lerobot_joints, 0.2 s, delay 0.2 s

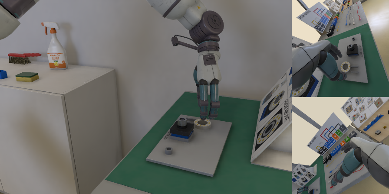R joints 82 29 -16 121 70 -86 94, 700 -42 282, -9 93 -36, 93 -5 -36, 119, tips 21 -14 152, 30 130 154, 6 130 155. L joints 28 131 -51 94 19 50 66, 478 730 70, 0 0 -100, -78 63 0, 66, tips 21 -15 153, 33 -101 154, 9 -101 154. Torso joints 292. Camera 942 124 406, -72 59 -37, 64 76 -4
{"right_j1.pos": 81.5, "right_j2.pos": 29.3, "right_j3.pos": -15.5, "right_j4.pos": 120.8, "right_j5.pos": 69.7, "right_j6.pos": -86.1, "right_j7.pos": 93.7, "right_grip.pos": 100, "right_thumb_x.pos": 21.3, "right_thumb_y.pos": -13.6, "right_thumb_z.pos": 151.9, "right_index_x.pos": 30.0, "right_index_y.pos": 129.6, "right_index_z.pos": 153.6, "right_middle_x.pos": 5.7, "right_middle_y.pos": 130.2, "right_middle_z.pos": 154.5, "left_j1.pos": 28.0, "left_j2.pos": 130.8, "left_j3.pos": -50.6, "left_j4.pos": 93.9, "left_j5.pos": 18.8, "left_j6.pos": 49.7, "left_j7.pos": 65.7, "left_grip.pos": 55, "left_thumb_x.pos": 21.0, "left_thumb_y.pos": -14.8, "left_thumb_z.pos": 153.1, "left_index_x.pos": 33.4, "left_index_y.pos": -101.2, "left_index_z.pos": 154.3, "left_middle_x.pos": 9.0, "left_middle_y.pos": -101.1, "left_middle_z.pos": 154.2, "t1.pos": 291.7}

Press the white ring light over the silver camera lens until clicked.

{"right_j1.pos": 81.5, "right_j2.pos": 29.3, "right_j3.pos": -15.5, "right_j4.pos": 120.8, "right_j5.pos": 69.7, "right_j6.pos": -86.1, "right_j7.pos": 93.7, "right_grip.pos": 100, "right_thumb_x.pos": 21.2, "right_thumb_y.pos": -13.5, "right_thumb_z.pos": 151.9, "right_index_x.pos": 30.0, "right_index_y.pos": 129.5, "right_index_z.pos": 153.6, "right_middle_x.pos": 5.7, "right_middle_y.pos": 130.2, "right_middle_z.pos": 154.5, "left_j1.pos": 27.7, "left_j2.pos": 129.4, "left_j3.pos": -50.6, "left_j4.pos": 94.2, "left_j5.pos": 19.0, "left_j6.pos": 47.6, "left_j7.pos": 65.2, "left_grip.pos": 56, "left_thumb_x.pos": 21.1, "left_thumb_y.pos": -14.6, "left_thumb_z.pos": 153.1, "left_index_x.pos": 33.4, "left_index_y.pos": -101.4, "left_index_z.pos": 154.3, "left_middle_x.pos": 9.0, "left_middle_y.pos": -101.2, "left_middle_z.pos": 154.2, "t1.pos": 291.7}
